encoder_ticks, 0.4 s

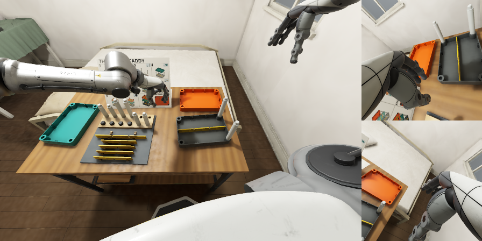R joints 58 123 -39 115 -79 68 -142, 443 -461 443, 0 0 -100, 95 -30 0, 104, tips 9 -10 133, 25 112 135, 6 113 135, -11 113 131. L joints 91 44 -92 114 74 -36 29, 583 -59 201, -1 -2 -100, -36 93 -1, 34, tips 14 -26 134, 26 -76 136, 7 -76 135, -11 -44 71. Torso joints 694. Base. Head -17 52. Camera 126 -25 626, 59 -18 -79, -30 -95 0
2703,3449,1601,3354,1147,2827,432,104,9,-10,133,25,112,135,6,113,135,-11,113,131,3084,2545,1006,3341,2890,1638,2377,34,14,-26,134,26,-76,136,7,-76,135,-11,-44,71,694,0,0,2048,1852,2635

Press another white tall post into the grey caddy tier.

2702,3449,1602,3353,1147,2828,432,104,9,-10,133,25,112,135,7,113,135,-11,113,131,3067,2631,1010,3277,3039,1648,2180,34,14,-25,134,26,-76,136,7,-76,135,-11,-43,71,694,0,0,2048,1852,2635
